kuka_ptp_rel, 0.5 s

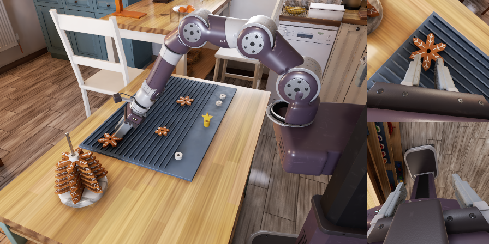R joints -21 -15 18 134 0 43 21, 256 -111 274, 0 0 -100, 0 -100 0, 94. L joints 74 53 24 76 -107 20 -45, 147 751 60, -17 59 -79, 96 28 1, 29. Torso joints 739. Base. Camera -619 405 693, 80 11 -59, 14 -99 1

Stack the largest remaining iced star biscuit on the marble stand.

R: PTP_REL {A1 0.10, A2 -0.01, A3 0.01, A4 0.03, A5 0.02, A6 -0.03, A7 -0.11}
L: PTP_REL {A1 0.34, A2 3.20, A3 2.02, A4 -4.52, A5 -3.64, A6 0.17, A7 3.01}
